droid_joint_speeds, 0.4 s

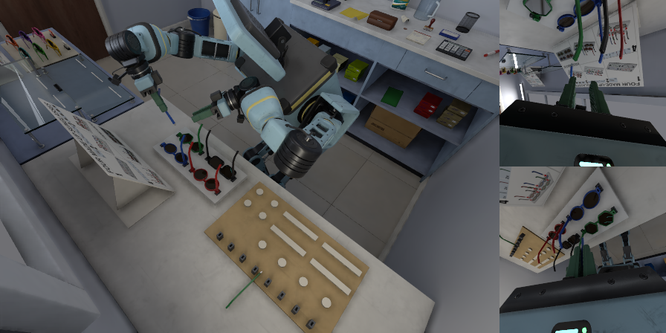R joints 144 12 -78 53 120 -107 65, 580 -47 223, -24 33 -91, -26 -93 -27, 4. L joints 151 30 -90 136 -133 84 -106, 494 29 207, 87 -29 -40, 43 84 32, 26. Torso joints 252. Base. Camera 702 662 793, -35 -49 -80, -85 52 6

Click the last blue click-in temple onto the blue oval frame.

[-0.07, -0.08, -0.41, 0.15, -0.71, 0.21, -1.26, 1.00, 0.00, 0.02, -0.01, 0.01, -0.01, -0.01, 0.00, 0.76, 0.001, 0.000, 0.000, 0.000]
